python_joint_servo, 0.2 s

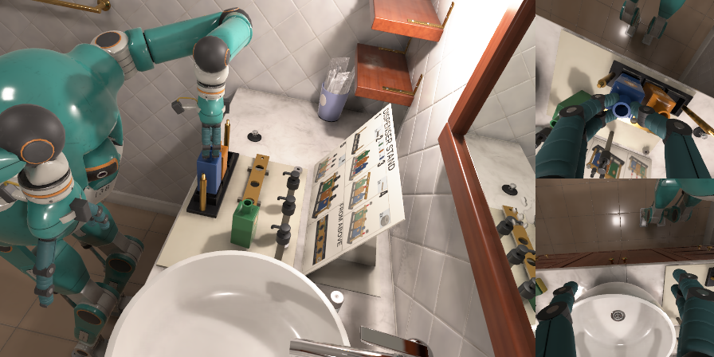R joints 85 121 -27 131 -48 101 137, 283 -336 239, 0 0 -100, 0 100 0, 126, tips 0 -75 146, 12 74 147, -12 74 147. L joints 119 55 -63 117 -71 95 -157, 387 54 180, 2 -7 -100, -36 93 -7, 11, tips 0 14 143, 12 -15 146, -12 -14 145. Torso joints 413. Base. Camera 583 -647 773, -5 73 -68, 98 18 12
right.servo_j([1.475, 2.105, -0.474, 2.281, -0.843, 1.760, 2.383])
right.gripper.move(0.126)
right.move_thumb(0.000, -0.075, 0.146)
right.move_index(0.012, 0.074, 0.147)
right.move_middle(-0.012, 0.074, 0.147)
left.servo_j([2.079, 0.968, -1.100, 2.046, -1.234, 1.658, -2.745])
left.gripper.move(0.011)
left.move_thumb(0.000, 0.014, 0.143)
left.move_index(0.012, -0.015, 0.146)
left.move_middle(-0.012, -0.014, 0.145)
torso.move(0.413)
base.move(0.000, 0.000, 0.000)

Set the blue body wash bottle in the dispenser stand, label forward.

left.servo_j([2.074, 0.969, -1.100, 2.048, -1.236, 1.654, -2.745])
left.gripper.move(0.000)
left.move_thumb(0.000, -0.013, 0.129)
left.move_index(0.012, 0.009, 0.135)
left.move_middle(-0.012, 0.007, 0.135)
